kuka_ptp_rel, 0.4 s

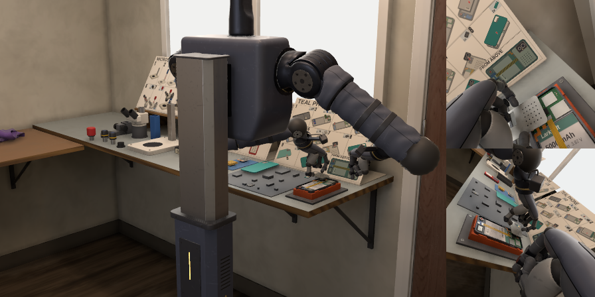R joints 15 56 -39 111 90 -38 -48, 436 -157 923, 13 30 -95, 39 86 33, 0, tips 21 44 80, 18 48 124, 6 43 74, -10 40 66, -22 39 60. L joints 26 16 -52 98 1 -77 50, 516 34 868, 2 0 -100, -100 7 -2, 26, tips 16 -18 107, 17 -76 108, 6 -44 67, -10 -41 59, -22 -41 54. Torso joints 800. Base. Camera -1154 -1012 1479, 72 65 -25, 67 -75 -1

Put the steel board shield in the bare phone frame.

R: PTP_REL {A1 -0.02, A2 -0.04, A3 -0.01, A4 -0.06, A5 0.01, A6 0.00, A7 -0.07}
L: PTP_REL {A1 1.00, A2 -3.93, A3 -1.40, A4 -4.12, A5 -1.86, A6 0.10, A7 0.94}
L: GRIP(11.4)
